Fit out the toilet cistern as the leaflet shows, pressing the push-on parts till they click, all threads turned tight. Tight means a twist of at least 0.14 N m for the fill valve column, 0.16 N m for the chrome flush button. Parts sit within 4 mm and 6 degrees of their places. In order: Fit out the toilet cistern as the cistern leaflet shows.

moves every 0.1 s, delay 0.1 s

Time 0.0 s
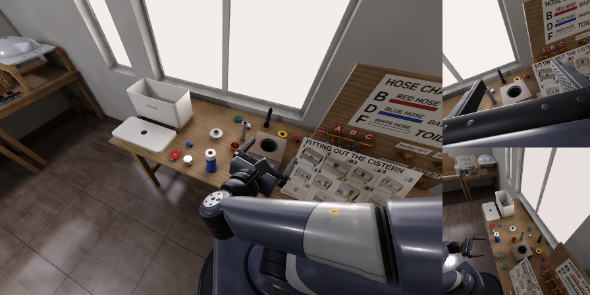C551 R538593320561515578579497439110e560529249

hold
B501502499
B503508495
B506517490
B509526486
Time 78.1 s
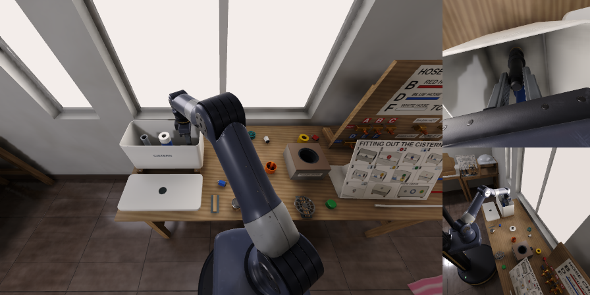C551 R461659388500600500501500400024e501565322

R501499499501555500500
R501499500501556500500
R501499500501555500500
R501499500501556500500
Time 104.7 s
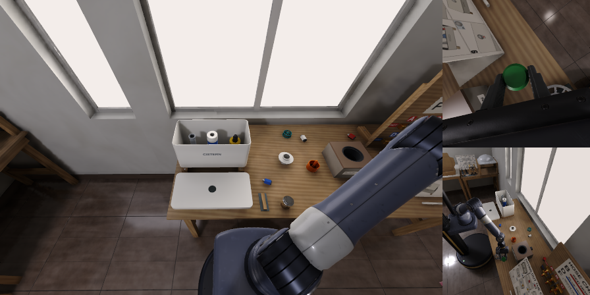C551 R680671328551586494462516409039e599562298

R450486519519528508500
R450486519518528509500
R449486520518529509500
R449486519517529509500
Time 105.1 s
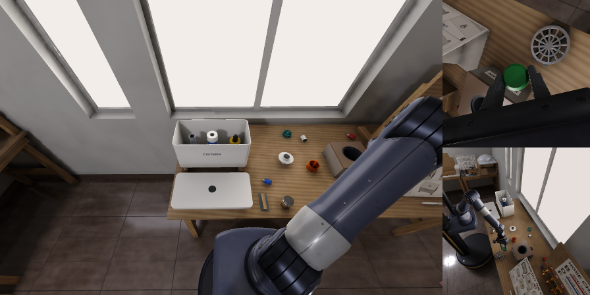C551 R658664336540591501427533440039e588552298

R449485520517529510500
R449485520516530511500
R449485519514531512500
R449485519513530513500
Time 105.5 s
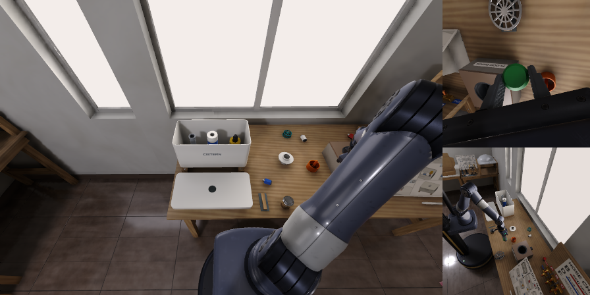C551 R637658345529595509406531486039e577544297

R449485519513530513500
R450485519511530513500
R449485519510531514500
R450485519509530515500
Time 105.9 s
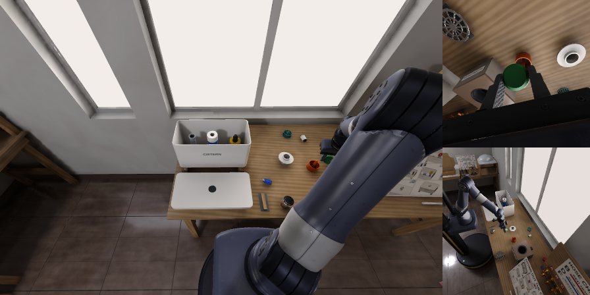C551 R615651354517597517406511533039e566538294

R449484520508531516500
R450484519507530516500
R449485519506530516500
R449485519505531517500
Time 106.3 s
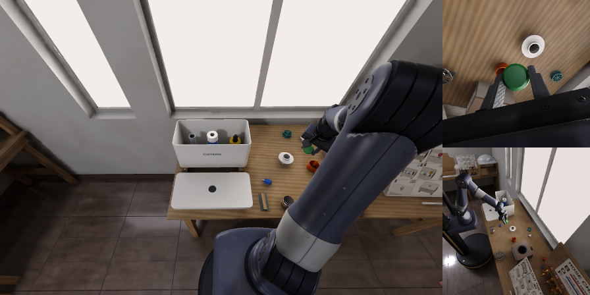C551 R593645362505597523431486571039e558535292

R449486520504531518500
R449487520503530519500
R449488519502529519500
R448490519501530519500
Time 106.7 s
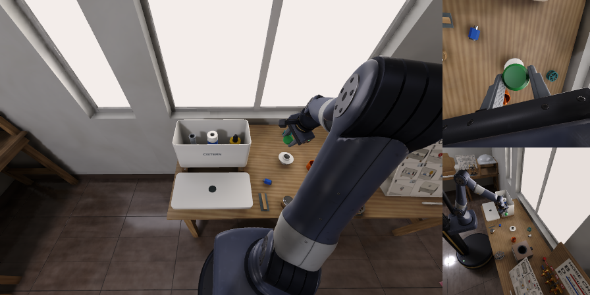C551 R571639371492595530475469592039e552533290

R448492520500530520500
R448494520499529521500
R447495520498529521500
R448497520496528521500
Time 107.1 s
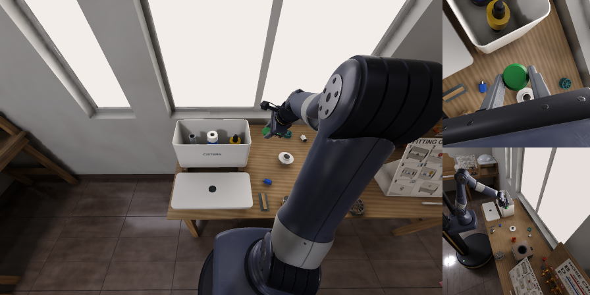C551 R549635379479591537526469591039e546532291

R448499520495527521500
R451506519495525520500
R455514516495523519500
R471521510497515513500
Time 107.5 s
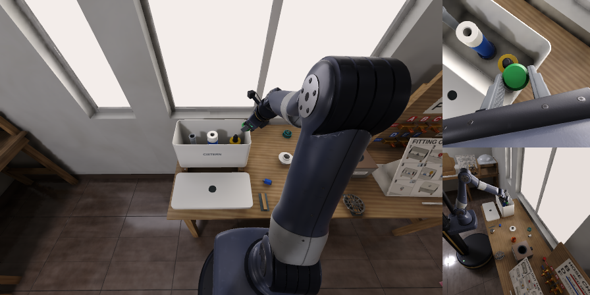C551 R527635388468585541567489574039e541534297

R487524505499507507500
R496516501
R500506500
hold
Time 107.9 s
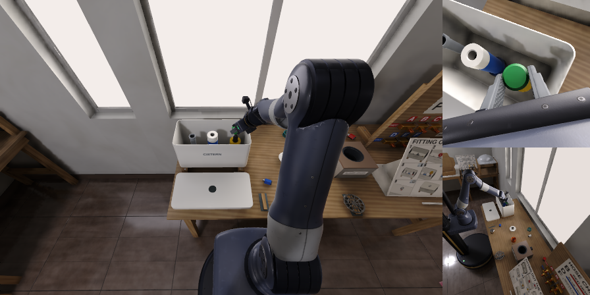C551 R519643391463582544577501564039e539538303

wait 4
R501499499
hold
hold
hold
R501507499
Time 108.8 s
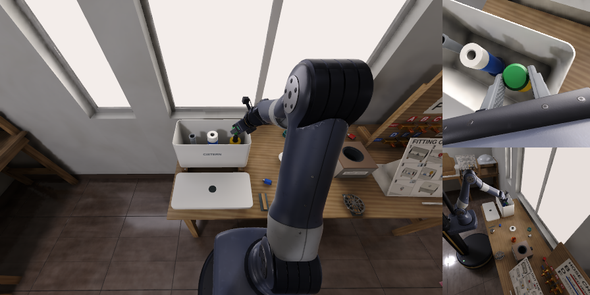C551 R519644391463582544577500564039e540538304

R502515499
R502515499
R501511499
R500510499
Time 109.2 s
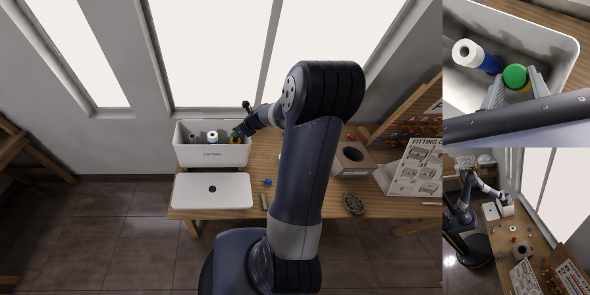C551 R520649391464582544577500564039e540540307

R500509499
R500505499
hold
hold
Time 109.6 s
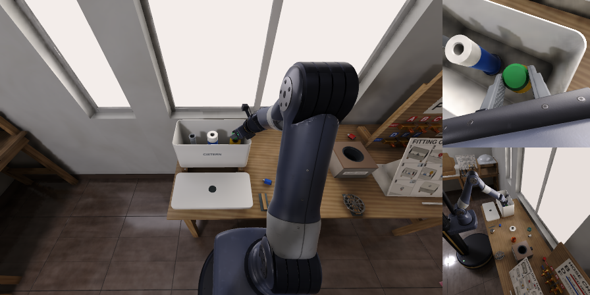C551 R519652391464582544577500564039e540542309

hold
R501502499
R501506499
R500507499
R500510499500500500500
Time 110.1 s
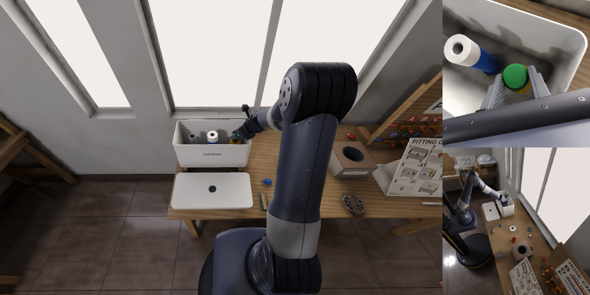C551 R520653391463582544577500564039e540542310

hold
hold
hold
R500503499
R500497499
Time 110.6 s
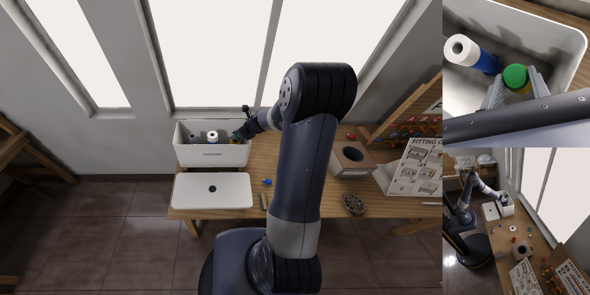C551 R520653391463581545577500564039e540542310

R500496499
hold
R501495499
hold
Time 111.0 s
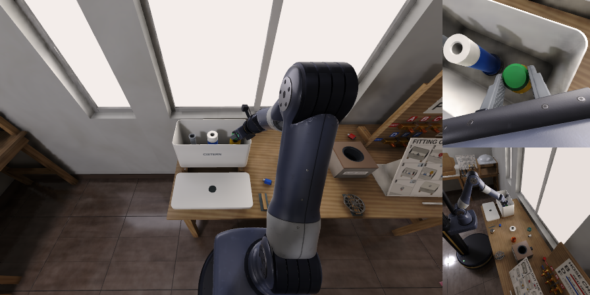C551 R519653391464582544577500564039e540542309

R501495499500500501513
hold
hold
hold
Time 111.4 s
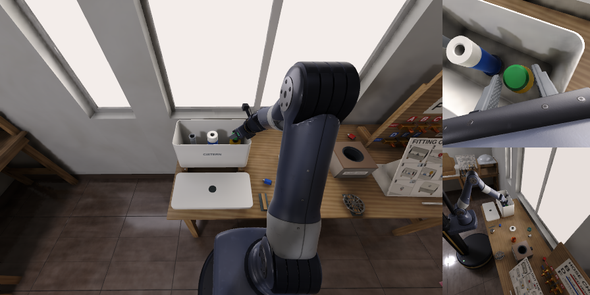C551 R520652391463582545577500564052e540541309

hold
hold
R500485499
R500469496500499499540
R497462485499496498540
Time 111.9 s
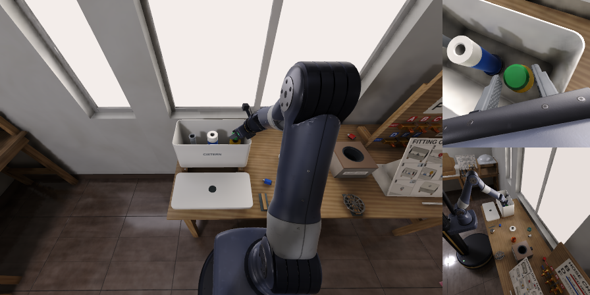C551 R520650391463582544577500564052e540540307

R492465472499492498537
R488479459499487498500
R486494450498484497500
R485505446498482497500
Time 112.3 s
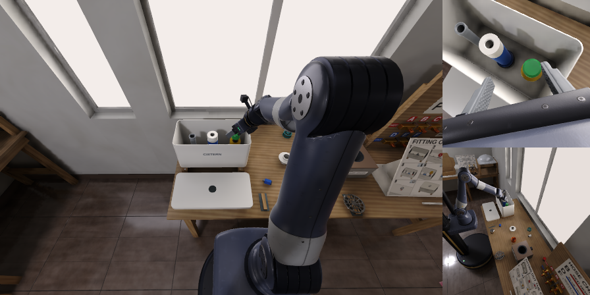C551 R516636380461583539569499572084e539533293

R484510446498482498500
R485515448498482499500
R486520449498481499500
R486524451499481499500
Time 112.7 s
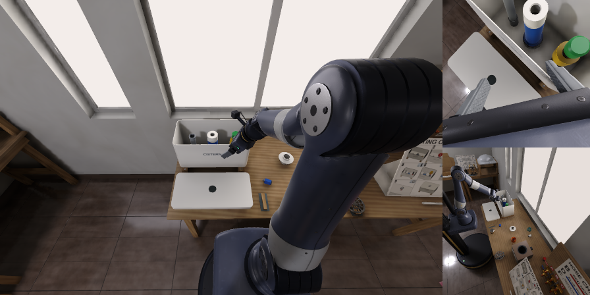C551 R509640357455586526548499588094e538530284

R487528454499482500500
R487531455499482501500
R488533458499483501500
R488536462500485501500
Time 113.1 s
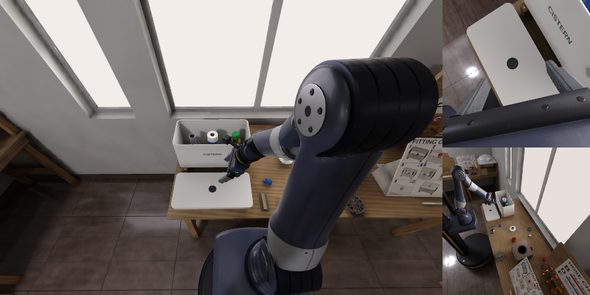C551 R503652337451586512522499598094e536530286

R488538466500486502500
R490534479500491501500
R493528490500496500500
R497516496
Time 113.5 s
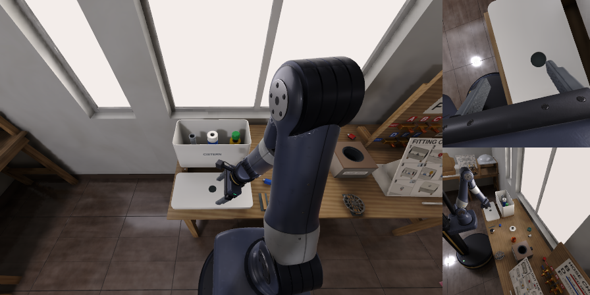C551 R498668323449586502503500600094e532537301

R500505499
hold
hold
R498510500
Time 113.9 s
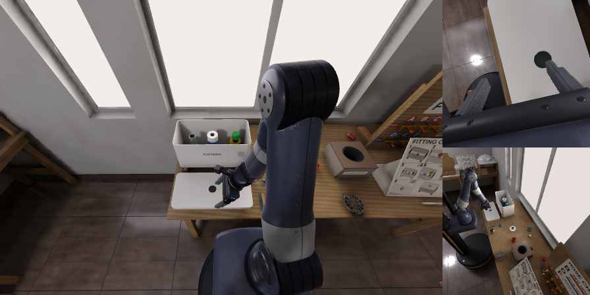C551 R497673322449586501502500600094e530540305

R495521501
R493526502500500501500
R493526502
R492522501
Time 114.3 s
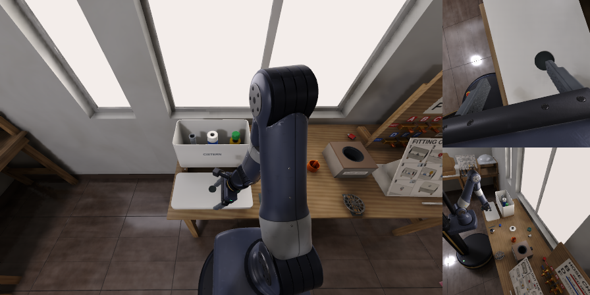C551 R495680323448586501502500600094e527546314

R492518499
R492515499
R493512500
R495507500
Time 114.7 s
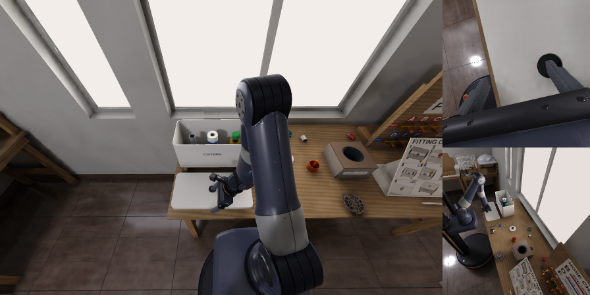C551 R491689323448586501502500600094e522554322

hold
R501500499
R501500499500500500466
hold
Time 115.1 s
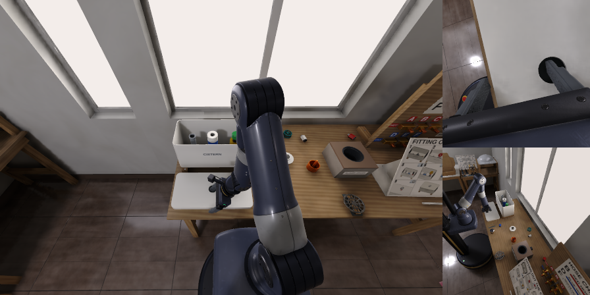C551 R490691323448586501502500600094e520556323

hold
hold
hold
hold
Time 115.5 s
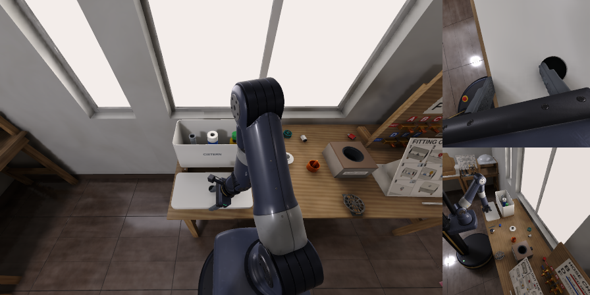C551 R490691323448586501501500600071e520557323

hold
hold
R501484500
R501468500
R501456499
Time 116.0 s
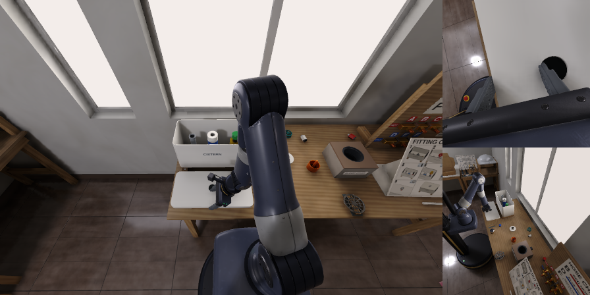C551 R490686323448586500502500600071e521554321

R501449499
R501445499
R502446499500500500500
R501447501
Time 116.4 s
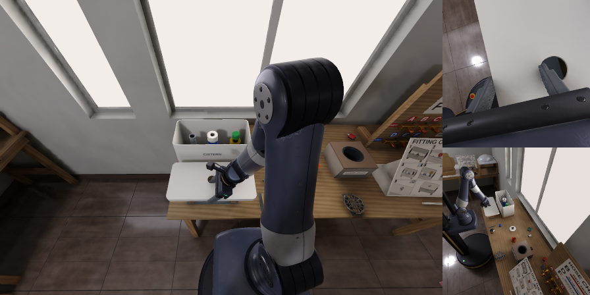C551 R490665323448586501502500600071e527537300

R501447504
R501451511
R501455521
R500467535500500500500
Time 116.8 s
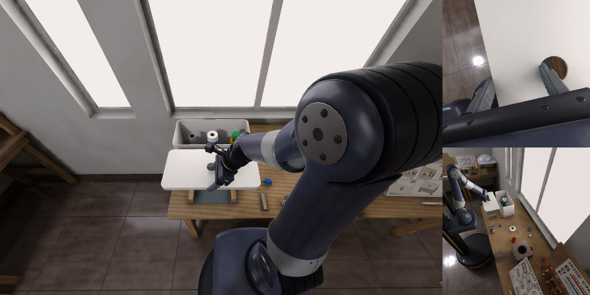C551 R490643326448585501502500600071e534528277

R499479545
R499490551
R499496553
R499499552
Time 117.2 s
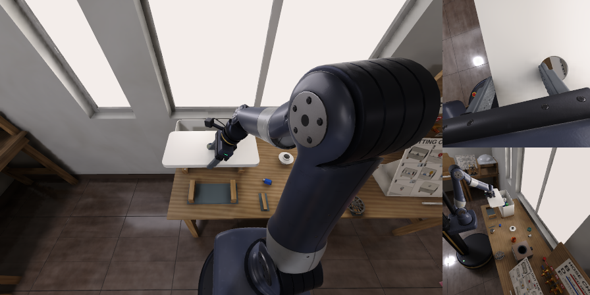C551 R490635346448586500501501600071e534529282

R500500551
R500499552
R500500549
R500506536
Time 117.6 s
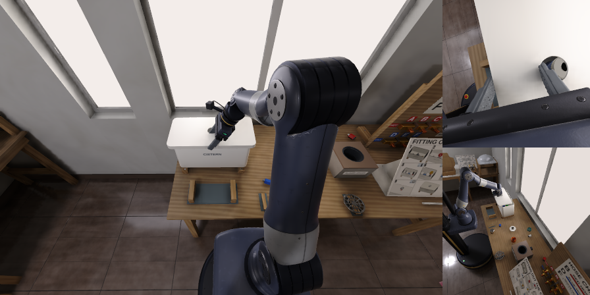C551 R490636369448586500501501600071e532536299

R500512522
R500508509
hold
R501498499
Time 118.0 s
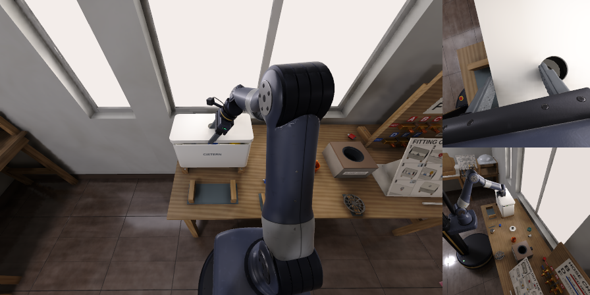C551 R489640377448585500502501600071e531542308

hold
R501500499
R501505498502500500500
R501510497502500501500
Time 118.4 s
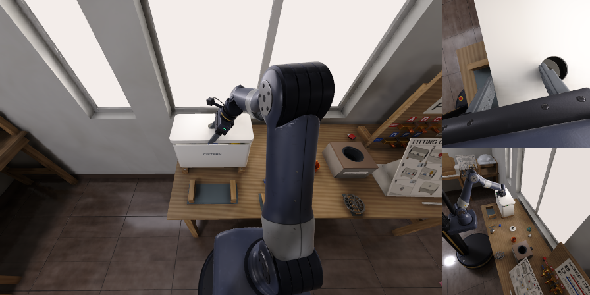C551 R490640377448585501502500600071e531542309

R501511497
R501509498
R501508499
R501508499
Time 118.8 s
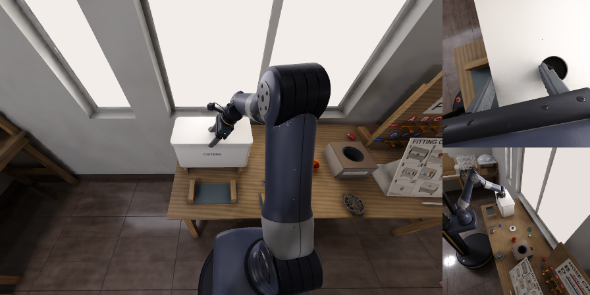C551 R490645377447585501502499600071e531543310

hold
R501500500
hold
hold
R500500499500500500519
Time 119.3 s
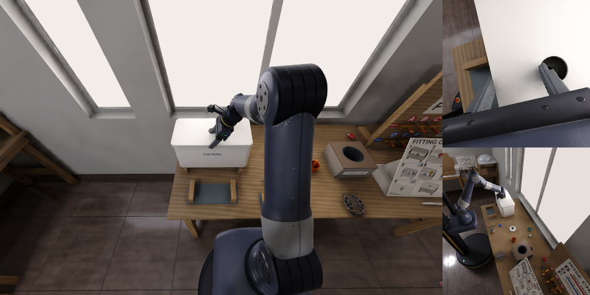C551 R490647377447585501502500600071e531544312

hold
hold
R501499499
hold
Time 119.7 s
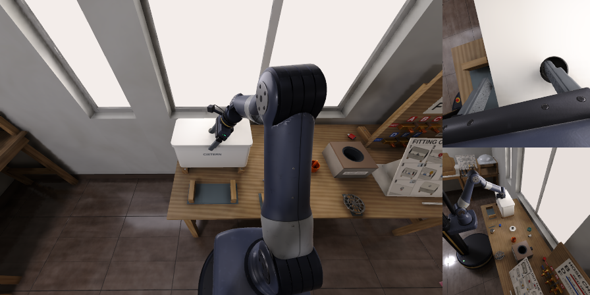C551 R489647377447585501502500600090e530544312

hold
R507488499
R514478498501499500481
R519474496504495499500
R521479492508489497500
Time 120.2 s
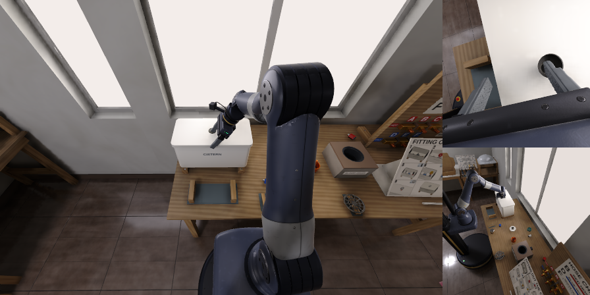C551 R492642377447585502501499600084e532542309

R529491486515479494500
R536504479522469491500
R539510477527465488500
R539511478528465485500
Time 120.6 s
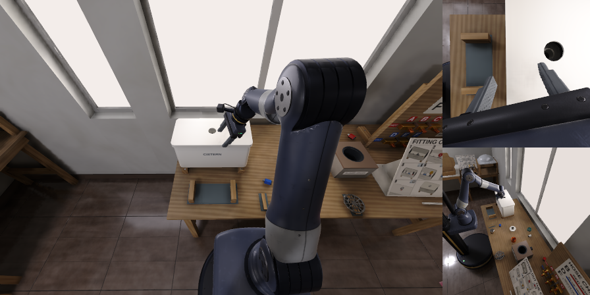C551 R504639371454589506471479593071e536536300

R540512478527464482500
R539512478524463480500
R540511478521461478500
R540511478518461477500
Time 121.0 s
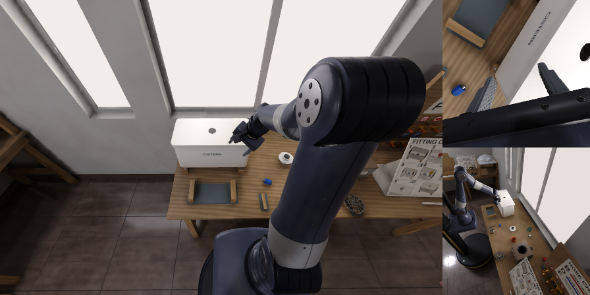C551 R521644361471593522422463550071e539531288

R541511477514460476500
R540511476509460475500
R539511476506460474500
R540510476503459474500
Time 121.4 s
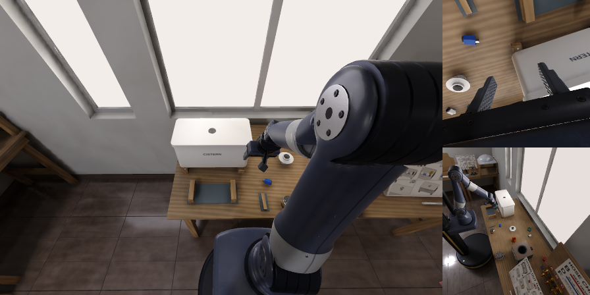C551 R538649351488595530401491489071e541529280

R541508476499458474500
R540507475495458476500
R540509473490457480500
R539510473487457485500
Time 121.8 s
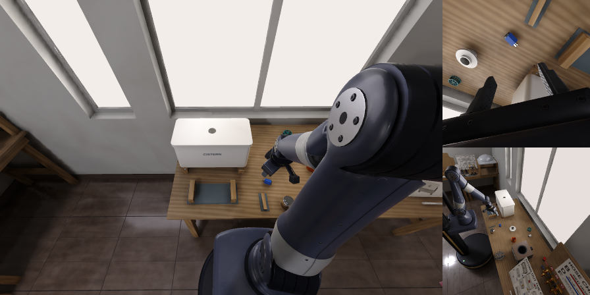C551 R555653340506596528430524433071e543528276

R537511474485458490500
R535512475484459494500
R534517475485459498500
R532523475487460501500
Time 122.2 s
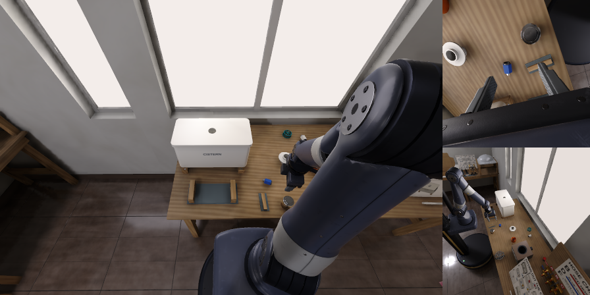C551 R571658329508599513489514402071e548529279

R523527482491471503500
R512528491495485504500
R504520497497494503500
hold
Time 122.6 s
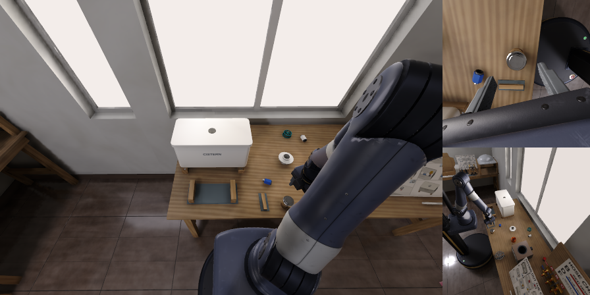C551 R580669321501600502532501405071e560534290

hold
R500499499
R500501499
R498509500
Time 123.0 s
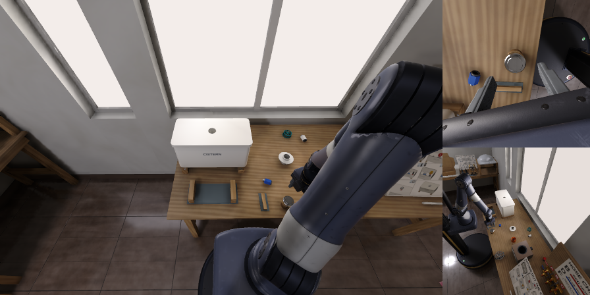C551 R581670321500600500533500406071e561535292

R496519501
R495526502
R495528502
R496525501
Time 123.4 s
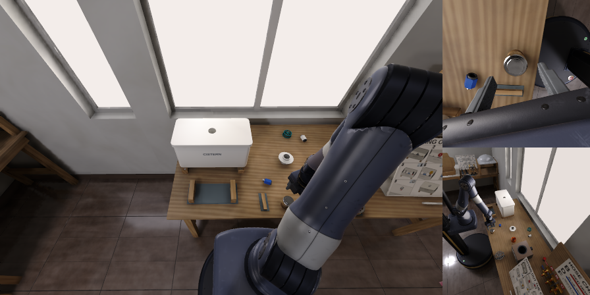C551 R579678321500600500533500406071e565540299

R498523500
R499519500
R500517500
R500511499
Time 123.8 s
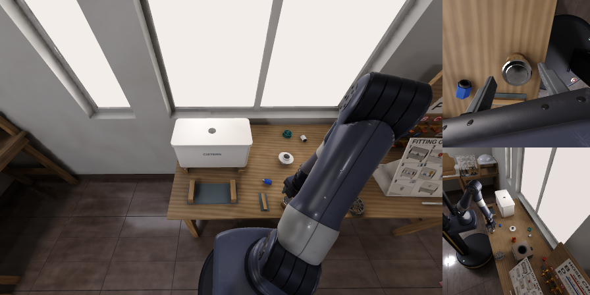C551 R578688322500600500533500405071e569547308

hold
hold
R500499500500500500473
hold
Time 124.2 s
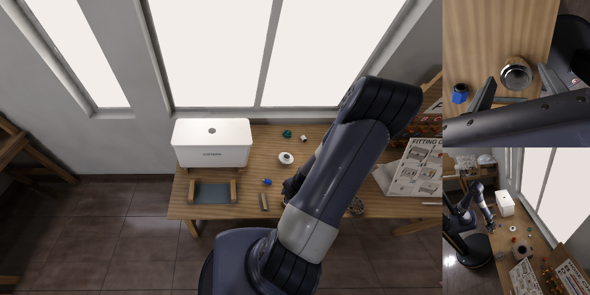C551 R578691322500600500533500405071e571549310

hold
hold
hold
hold
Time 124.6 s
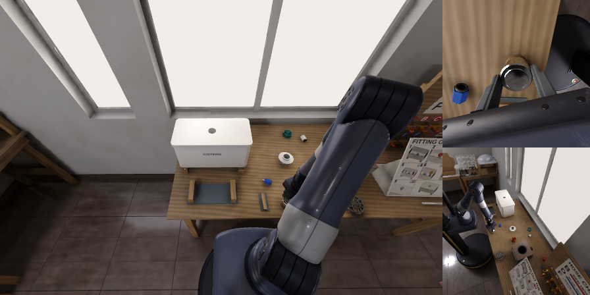C551 R578691322500600500533500405049e571549310

R500500499500500500493
R500500499500500500504
hold
R500500500
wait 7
R500485500
R500467500
R498454500
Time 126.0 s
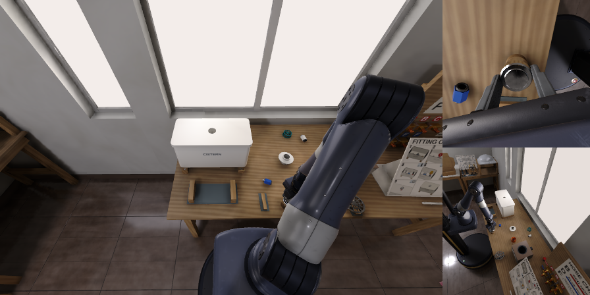C551 R578688322500600500533500405049e569547308

R496450502500498500500
R488451509500494500500
R478457517500491500500
R469464524500488501500
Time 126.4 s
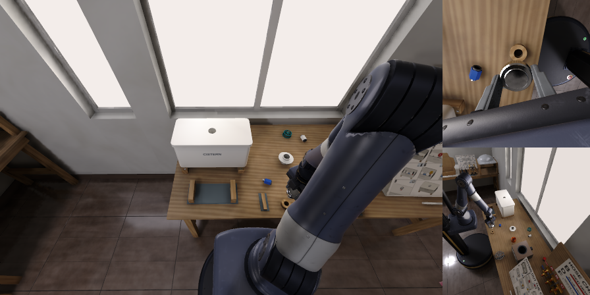C551 R576668324500600501536501407049e557534291

R465471527500485501500
R463473529500484500500
R462473530500485500500
R462473530500485501500
